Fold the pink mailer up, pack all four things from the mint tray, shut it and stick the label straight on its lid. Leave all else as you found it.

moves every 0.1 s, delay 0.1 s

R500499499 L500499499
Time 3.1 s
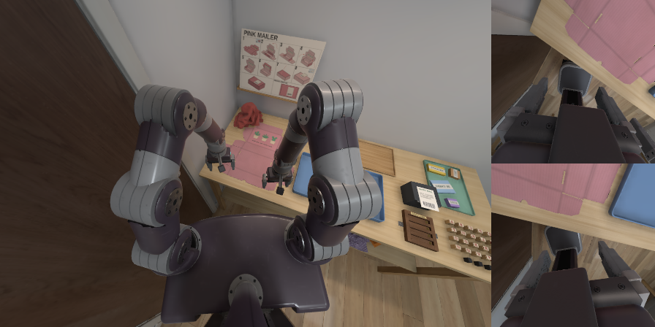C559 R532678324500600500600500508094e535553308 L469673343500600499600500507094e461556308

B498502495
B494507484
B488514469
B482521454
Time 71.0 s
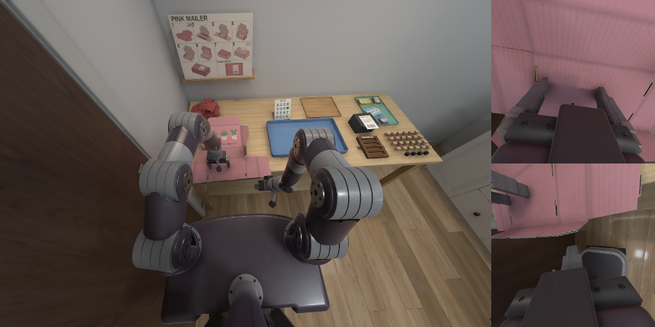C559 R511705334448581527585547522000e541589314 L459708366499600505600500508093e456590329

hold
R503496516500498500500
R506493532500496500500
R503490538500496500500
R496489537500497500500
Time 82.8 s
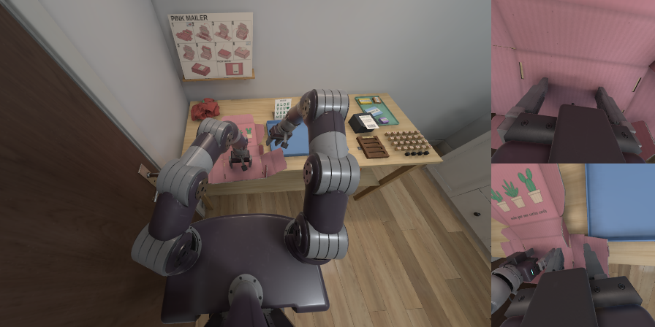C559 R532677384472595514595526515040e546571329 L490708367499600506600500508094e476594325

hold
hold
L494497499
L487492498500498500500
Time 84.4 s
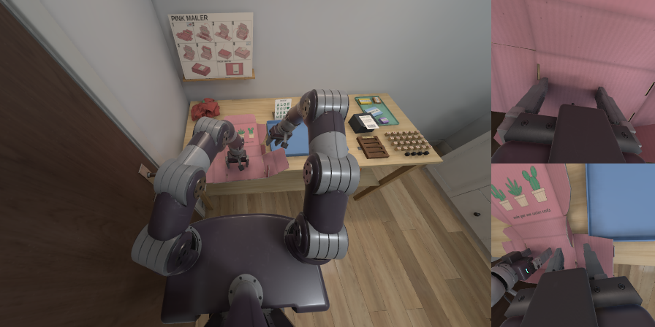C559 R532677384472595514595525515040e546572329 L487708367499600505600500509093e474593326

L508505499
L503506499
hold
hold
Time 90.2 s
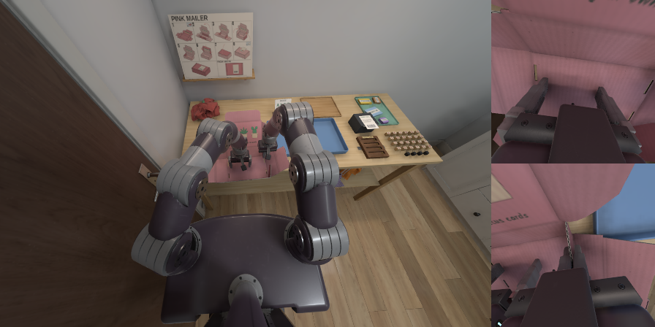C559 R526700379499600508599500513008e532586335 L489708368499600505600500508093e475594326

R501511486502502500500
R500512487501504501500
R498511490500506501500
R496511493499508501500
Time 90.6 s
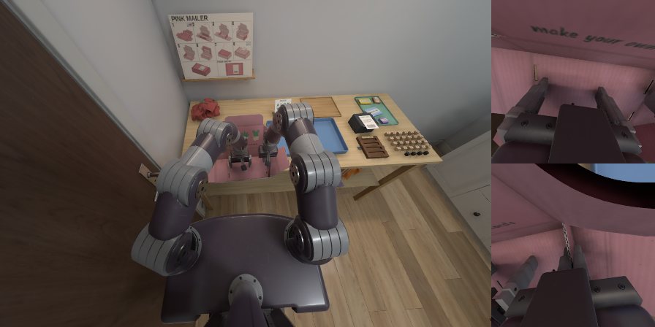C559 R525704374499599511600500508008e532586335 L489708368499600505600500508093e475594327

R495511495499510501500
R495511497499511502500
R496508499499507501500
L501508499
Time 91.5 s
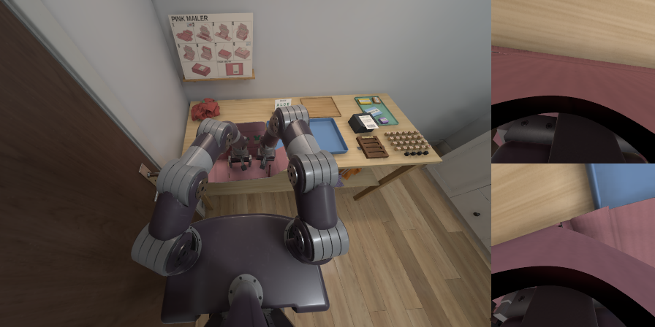C559 R523707372500599511600501494008e530588335 L489708368499600506600500508093e476594327

R500507502
hold
R500508502
hold
hold
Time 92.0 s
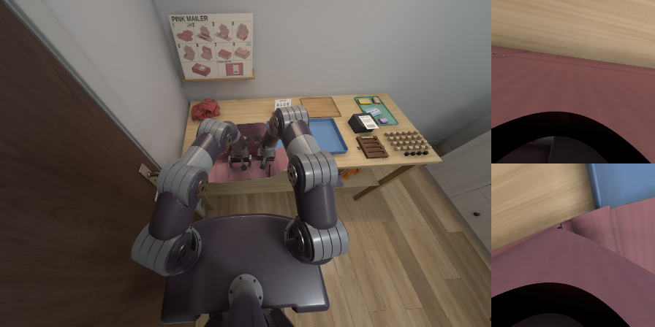C559 R524707373500599511600501494008e530589336 L489708368499600506600500508093e476594327

L495494497503500498491
R500509502 L487482495507500497474
L480480496512499495500
R500508501 L476488494514499495483
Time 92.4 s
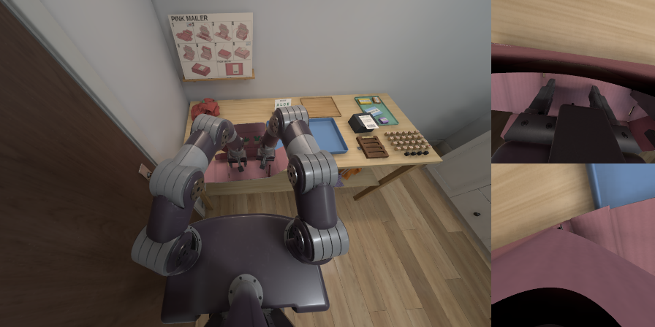C559 R523707372500599510600501494008e530589335 L484702366504599516600495508067e471586324

L476494494513499496500
L479495495512499497500
L481495496512499497483
L480495495512499499500
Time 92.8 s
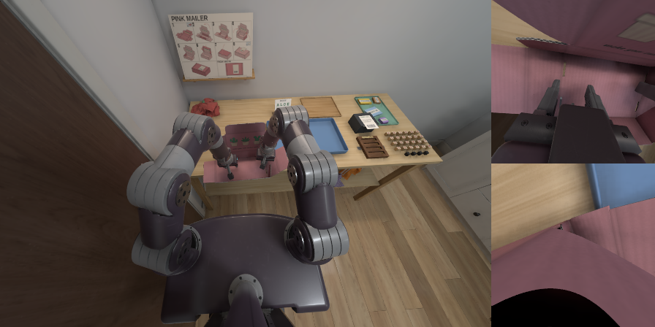C559 R523707372500600510600501494008e530589335 L475700363509593535599488507033e464582318

L480496494512499499500
L480496494513499499483
L477496494514498500500
L474495494516497501484
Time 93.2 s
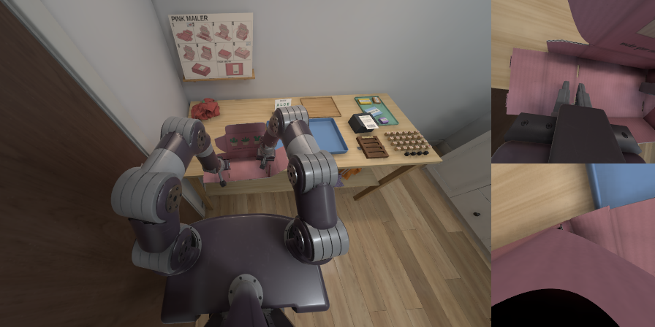C559 R524707372500600510600501494008e530589335 L466698360509585552599485506016e458581315

L473494493517497502500
L472496501511500500500
L471500516500506496500
R500508501501500501500 L471504527492509492500
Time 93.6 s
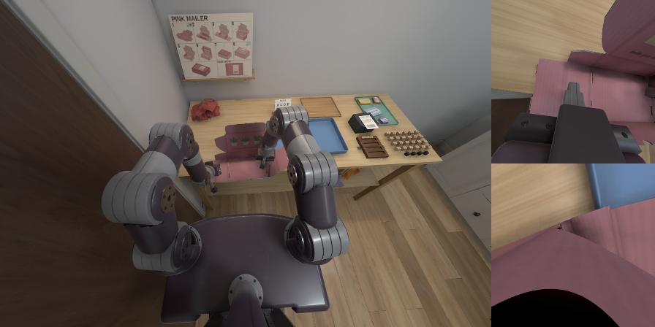C559 R523707372500600510600501494008e530589335 L454696361512576564598483503000e447584315

L474504533489510490500
L481504536488509490500
L490505539487507490500
L504505539488505490500
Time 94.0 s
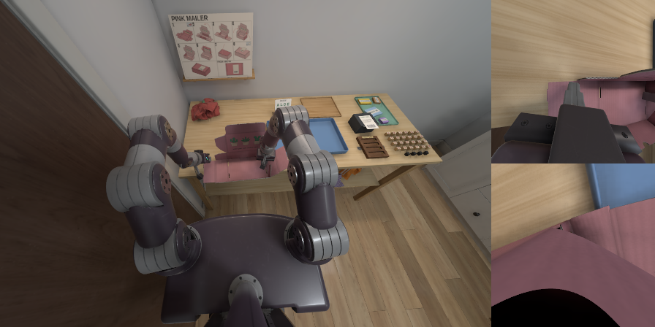C559 R524707372499600510600501494008e530588335 L446698377532582547594467495000e433587324

L521504534491505489500
L529501520494505489500
L526500498497504490500
L518499479499503492500
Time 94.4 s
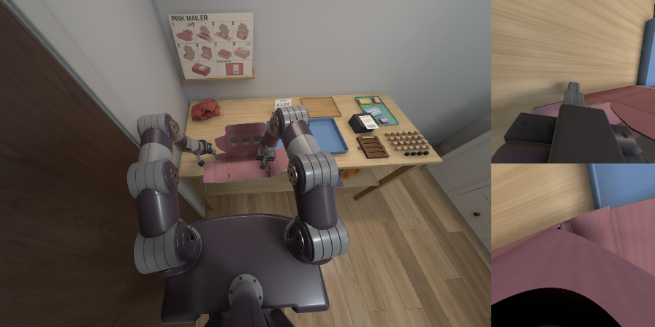C559 R524707372500599510600501494008e530588335 L454700385547580536587452493000e434593331

L511499465500502494500
L514500462501502495500
R500508501 L524501465501502495500
L534501474500502495500
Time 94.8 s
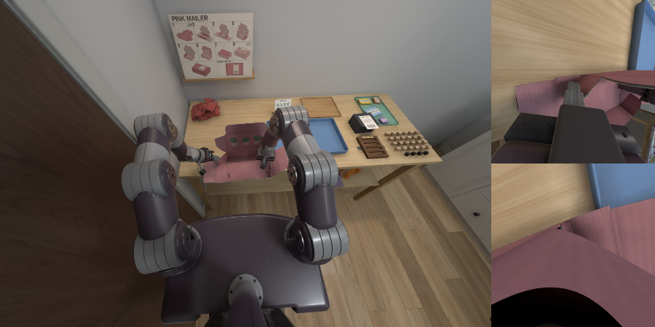C559 R524707372500599510600501494008e530589335 L462700370554576536583445490000e435590328

L541500486500502496500
L539499499
L531499510499501499500
L524499517
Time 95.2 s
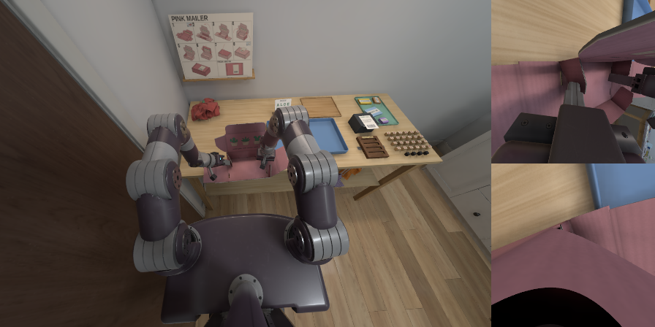C559 R524707372499599510600501494008e530588335 L476700369557574535581443489000e444590329

L521500519
L515499515
L507499508
L498499498
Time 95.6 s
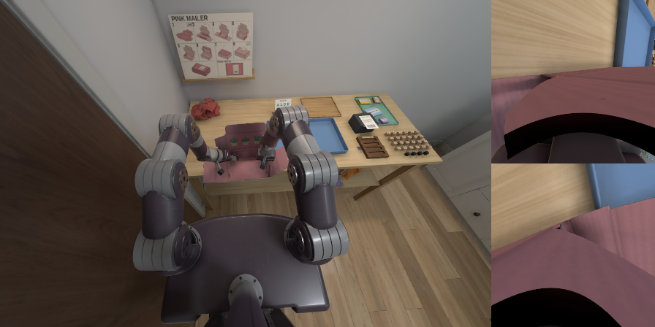C559 R523707372499599510600501494008e530588335 L483700375558574534581442489000e449592331

L490500489
L485500485
L483501485
L481501487
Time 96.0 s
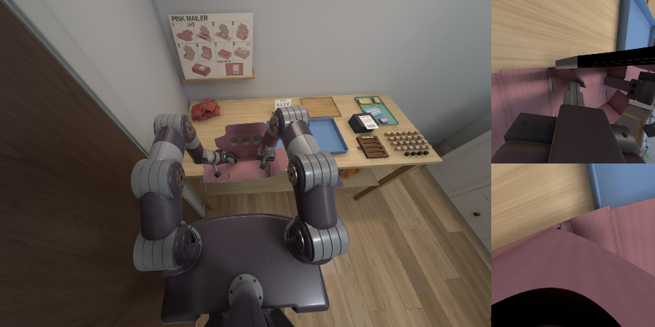C559 R524707372500599510600501494008e530589335 L477700369558574535581442489000e445591329

L479500491500500501500
L478500495
L477501498
L482501499500500501500
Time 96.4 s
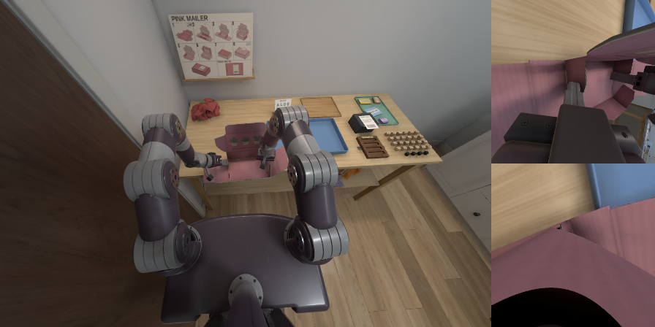C559 R524707372500599510600501494008e530588335 L467700366557574535581443489000e437590328

L492500500
hold
hold
hold
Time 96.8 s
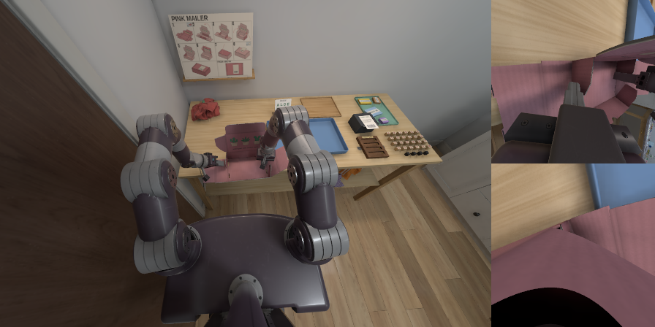C559 R524707372500599510600501494008e530588335 L465700366557575535582443489000e436590328

hold
L501501502
hold
hold
hold
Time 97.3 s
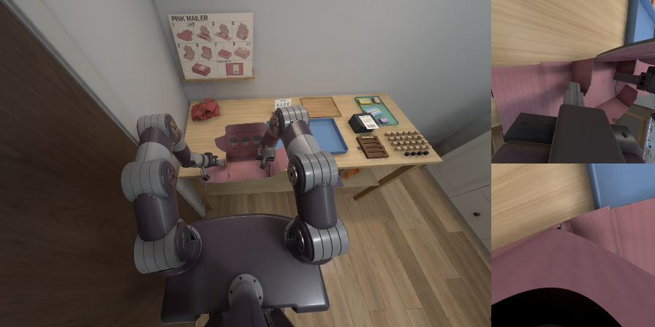C559 R524707372500599510600501494008e530588335 L465700366557575535582443489000e436590328

L491499490501496507500
L481499480503493514500
L477498475504493516500
L476499474503493517500
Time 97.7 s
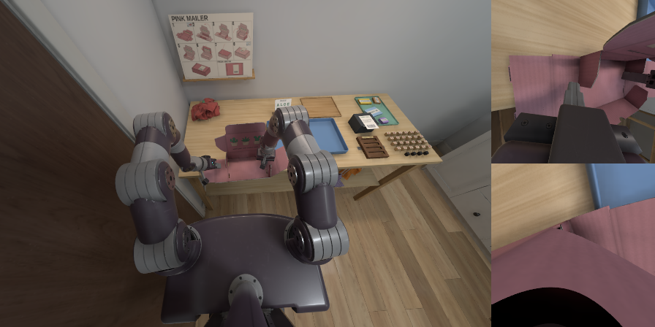C559 R524707372500599510600501494007e530589335 L459699359542581542590457493000e437585324

L477499470500493517500
L481500465498494517500
L489502457496495513500
L498504451494497508500
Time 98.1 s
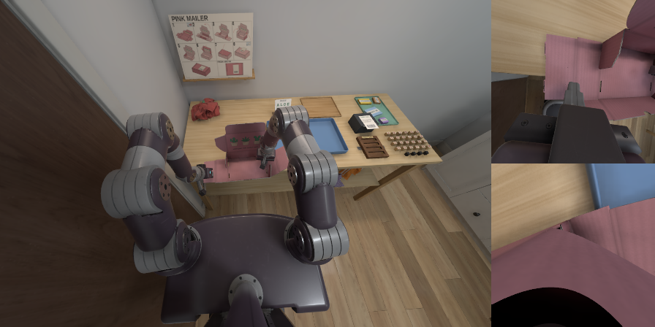C559 R524707372500599510600501494007e530589335 L451699344519588543597478502000e440579316

L509508454493498505500
L520512464494498504500
L530516483496499501500
L534515502498501498500
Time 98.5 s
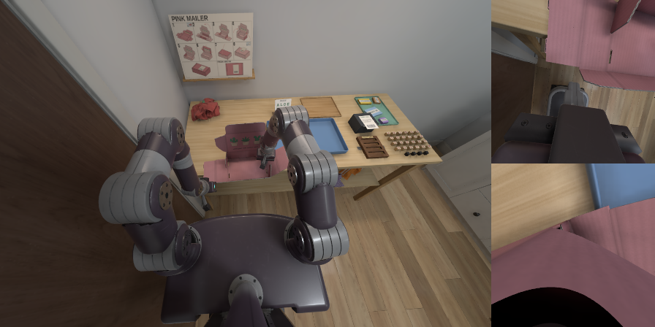C559 R524707372500599510600501494007e530589335 L458704329514592537598483506000e451582315

R500509501 L519501520500503493500
L502486533501505489500
R500508501 L502481537502506485500
L514483535502506484500
